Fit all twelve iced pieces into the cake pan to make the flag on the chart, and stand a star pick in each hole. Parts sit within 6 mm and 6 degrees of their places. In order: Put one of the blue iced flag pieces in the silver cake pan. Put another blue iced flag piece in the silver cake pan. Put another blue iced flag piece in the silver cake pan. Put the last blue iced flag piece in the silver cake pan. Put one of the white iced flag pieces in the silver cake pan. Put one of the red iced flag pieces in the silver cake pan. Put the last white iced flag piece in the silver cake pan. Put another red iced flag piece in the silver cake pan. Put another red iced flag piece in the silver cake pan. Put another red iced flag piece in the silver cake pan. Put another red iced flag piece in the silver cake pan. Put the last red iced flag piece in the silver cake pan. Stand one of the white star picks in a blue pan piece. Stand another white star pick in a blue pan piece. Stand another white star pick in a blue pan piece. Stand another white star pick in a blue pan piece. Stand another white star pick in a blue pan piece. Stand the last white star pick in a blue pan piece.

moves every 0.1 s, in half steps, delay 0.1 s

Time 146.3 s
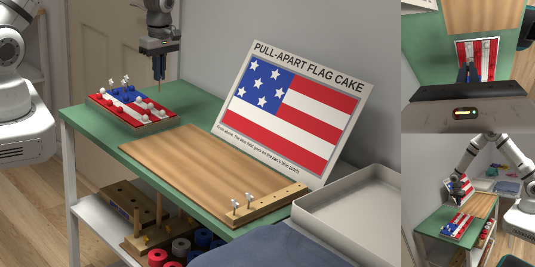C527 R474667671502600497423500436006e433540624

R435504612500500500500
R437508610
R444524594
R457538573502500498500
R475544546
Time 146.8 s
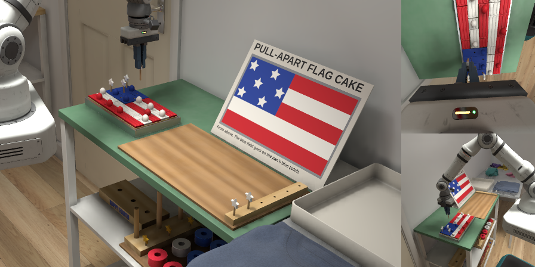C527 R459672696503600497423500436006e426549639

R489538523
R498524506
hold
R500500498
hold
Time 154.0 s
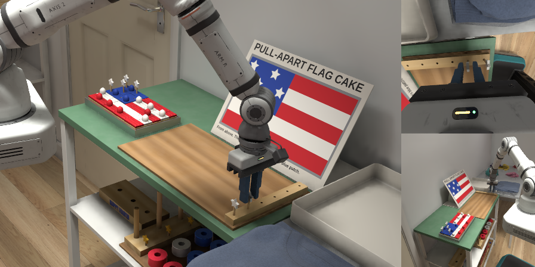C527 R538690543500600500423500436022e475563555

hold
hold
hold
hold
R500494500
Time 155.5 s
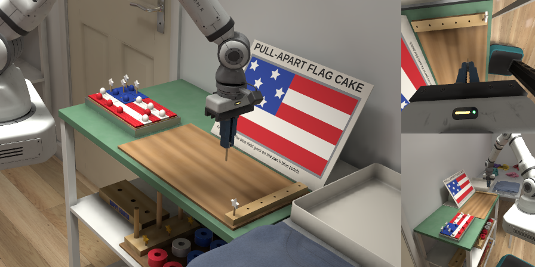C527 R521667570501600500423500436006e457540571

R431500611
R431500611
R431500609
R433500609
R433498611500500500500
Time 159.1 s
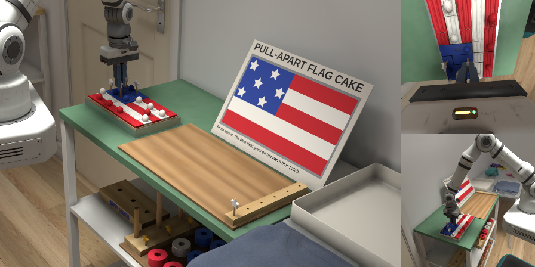C527 R446685689501600498423500436006e423550642

R500514500
R500510500
hold
hold
R498502500500500500516
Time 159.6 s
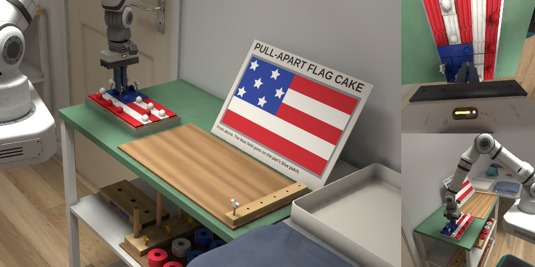C527 R446687689501600498423500436006e423551643

hold
hold
R500500500
hold
hold
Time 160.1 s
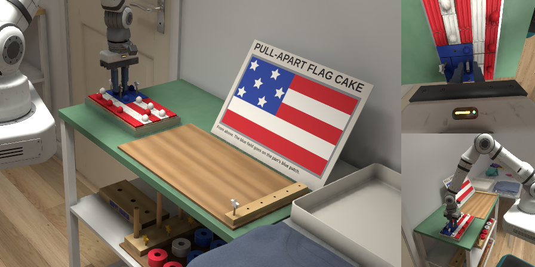C527 R446687690501600498423500436022e423552643

R500484500
R500456500
R511444481
R527458448
R545480415
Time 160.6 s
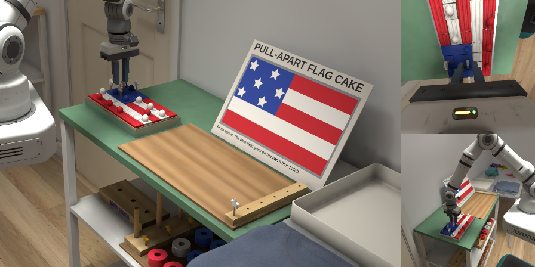C527 R448679685502600498423500436022e423545637

R555492394
R561498384
R563500382
R563500384500500500500
R561500384
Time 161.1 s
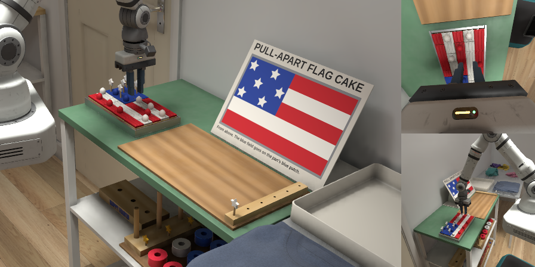C527 R464678656501600499423500436022e433538622

R561500384
R561500384
R563500384
R563498382500500500500
R563500382
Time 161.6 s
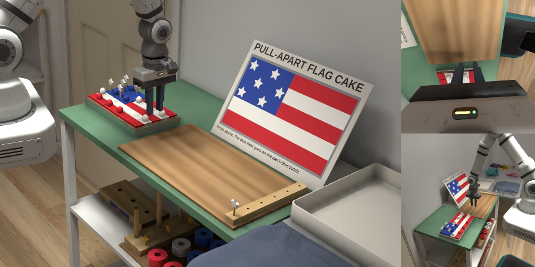C527 R480678626501600499423500436022e444536604

R563500384
R563500384
R565500384
R565500384
R563500384
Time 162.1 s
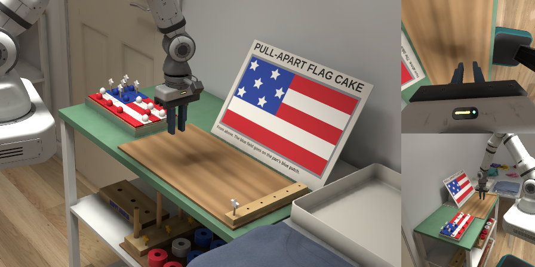C527 R496678596501600500423501436022e453537586

R565500384
R565500382500500500500
R565500382
R563500384
R563500384498500500500
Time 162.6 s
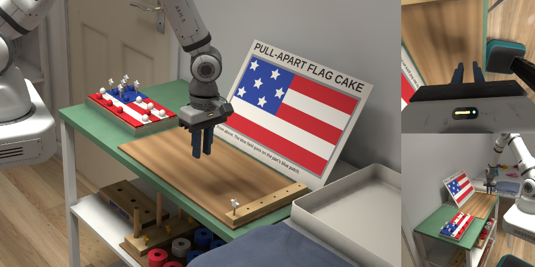C527 R513678566501600500423501436022e460542568

R565500384
R561502390
R554508400500500500500
R541516423
R527522450
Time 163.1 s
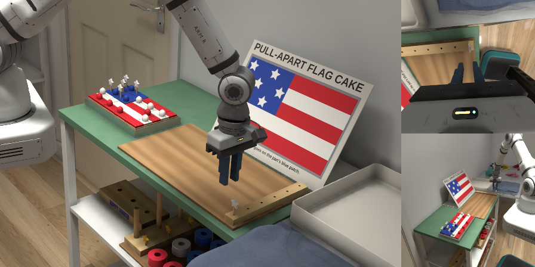C527 R527680539500600501423500436022e466552553

R515520477
R505510492
hold
hold
hold
R500518500
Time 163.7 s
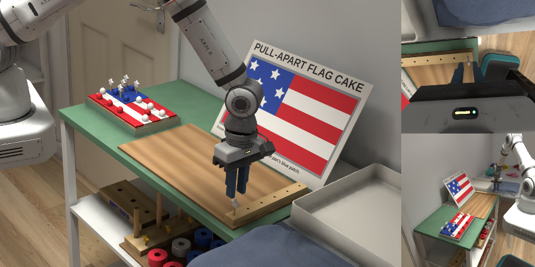C527 R529682536500600500423500436022e468555551

R500534500
R500538500
R500528500
R500516500
hold
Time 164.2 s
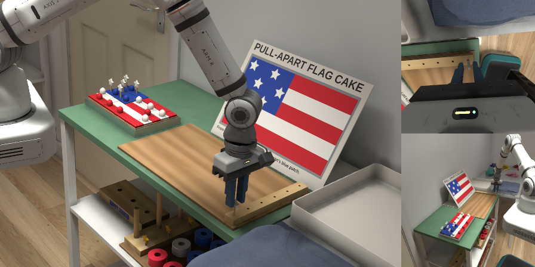C527 R529689536500600500423500436022e471559550

hold
hold
R500498500500500500478
hold
hold
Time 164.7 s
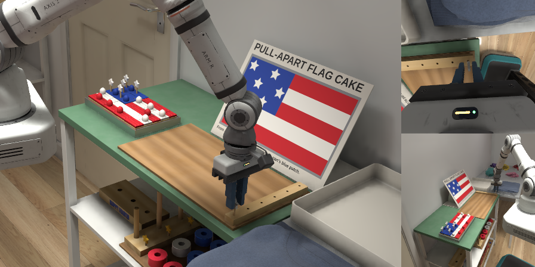C527 R529690536500600500423500436009e471559551

hold
hold
hold
R498484500
R498456500
R496430506
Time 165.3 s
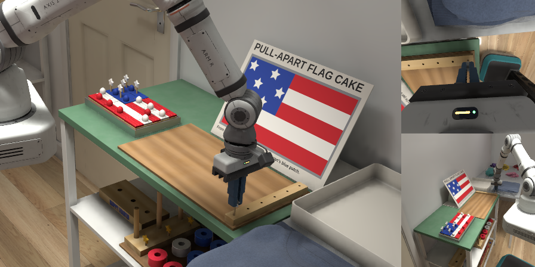C527 R529686536500600500423500436006e470557551

R493414514
R482418539
R468432570
R454456597
R447478610498500500500
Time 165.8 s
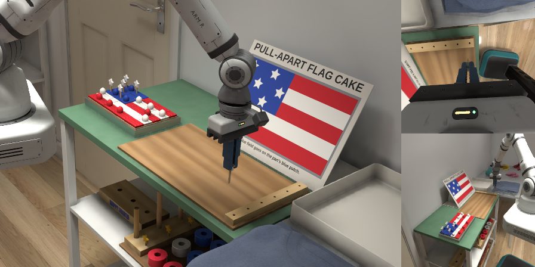C527 R523668550501600500423500436006e459542560

R445494614
R447500616
R447500616500500500500
R445500616
R445500616500500498500
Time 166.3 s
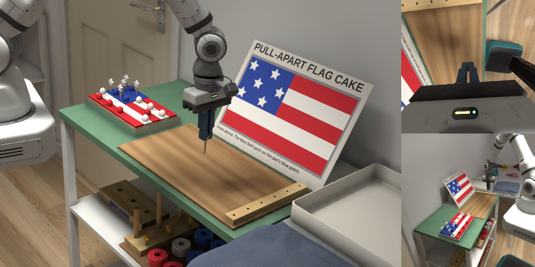C527 R509667579501600498423500436006e451535576

R445500616
R445500614500500500500
R447500614500500500500
R447498616
R447500616500500500500
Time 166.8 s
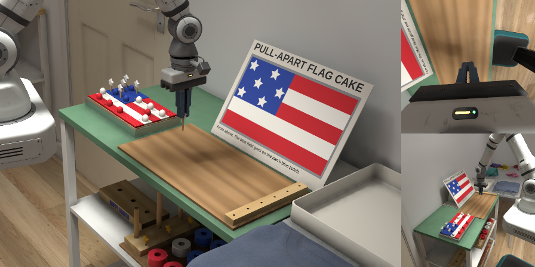C527 R494667609502600497423500436006e444532592

R447500616
R447500616500500500500
R447500616
R445500616500500498500
R447500616
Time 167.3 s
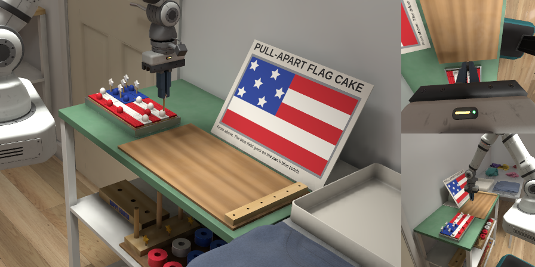C527 R480667639503600496423500436006e436532608

R447500616
R447500616500500500500
R447500618
R447502618500500500500
R447504616500500500500
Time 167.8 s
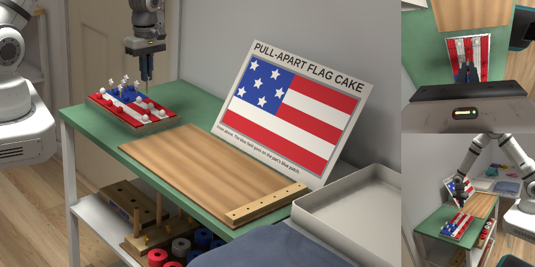C527 R464667672504600495423500436006e428537623

R453516605
R460532589500500500500
R472544560
R486544531500500498500
R495532510
